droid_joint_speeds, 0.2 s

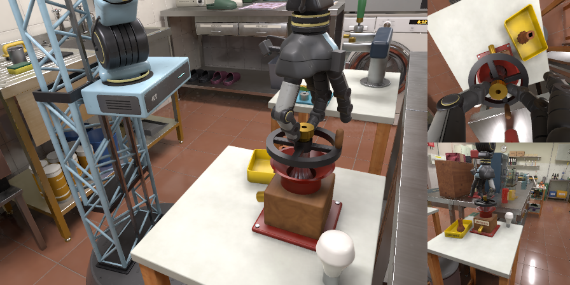R joints 38 24 15 106 -8 52 -77, 616 -275 1066, -1 1 -100, 54 84 0, 28, tips 0 -27 175, 30 97 176, 0 24 177, -30 97 176. Torso joints 519. Camera 647 -838 1357, -31 81 -50, 95 31 -8

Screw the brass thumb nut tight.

[-0.08, -0.03, -0.10, 0.04, 0.06, -0.05, 0.43, 0.92, 0.000, 0.000, 0.000, 0.000, 0.000, 0.000, 0.000, 0.000, 0.000, 0.000, 0.000, 0.000, 0.000]
